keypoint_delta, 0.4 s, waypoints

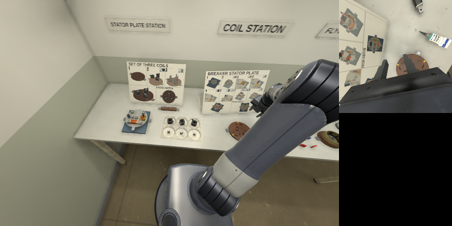R 528 552 427, 21 95 25, 49 12 -86, 44. Base. Head 6 53. Camera 1531, 0 80 61, 100 0 0

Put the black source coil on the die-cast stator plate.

R639521504508503494518493500 B500500500 E500500
